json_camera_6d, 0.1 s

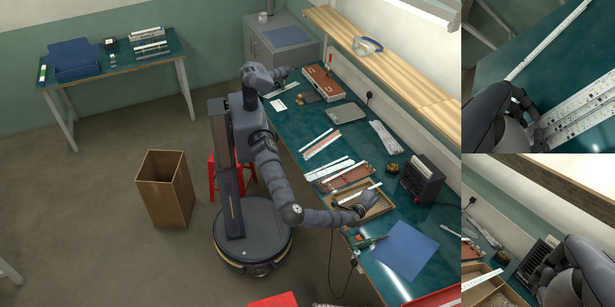R 659 205 1712, 54 10 83, 40 -90 -15, 0, tips 21 44 80, 17 48 124, 6 43 74, -10 41 66, -22 39 60. L 364 -468 2627, 16 77 62, 52 47 -71, 3, tips 18 -33 106, 19 -60 107, 7 -43 67, -10 -40 59, -21 -40 53. Base. Camera 2293, -10 -71 -70
{"right": {"position": [0.659, 0.205, 1.712], "rotation": [-0.739, -0.414, 0.532, 0.400, -0.904, -0.148], "gripper": 0.000, "thumb": [0.021, 0.044, 0.080], "index": [0.017, 0.048, 0.124], "middle": [0.006, 0.043, 0.074], "ring": [-0.010, 0.041, 0.066], "little": [-0.022, 0.039, 0.060]}, "left": {"position": [0.364, -0.468, 2.627], "rotation": [0.838, -0.435, 0.330, 0.523, 0.467, -0.713], "gripper": 0.003, "thumb": [0.018, -0.033, 0.106], "index": [0.019, -0.060, 0.107], "middle": [0.007, -0.043, 0.067], "ring": [-0.010, -0.040, 0.059], "little": [-0.021, -0.040, 0.053]}, "base": [0.000, 0.000, 0.000]}

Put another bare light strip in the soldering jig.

{"right": {"position": [0.659, 0.205, 1.712], "rotation": [-0.739, -0.414, 0.532, 0.400, -0.904, -0.148], "gripper": 0.000, "thumb": [0.021, 0.044, 0.080], "index": [0.017, 0.048, 0.124], "middle": [0.006, 0.044, 0.075], "ring": [-0.010, 0.041, 0.066], "little": [-0.022, 0.039, 0.060]}, "left": {"position": [0.363, -0.474, 2.621], "rotation": [0.838, -0.433, 0.331, 0.523, 0.468, -0.712], "gripper": 0.000, "thumb": [0.018, -0.038, 0.104], "index": [0.019, -0.055, 0.105], "middle": [0.007, -0.043, 0.064], "ring": [-0.010, -0.041, 0.058], "little": [-0.021, -0.041, 0.051]}, "base": [0.000, 0.000, 0.000]}
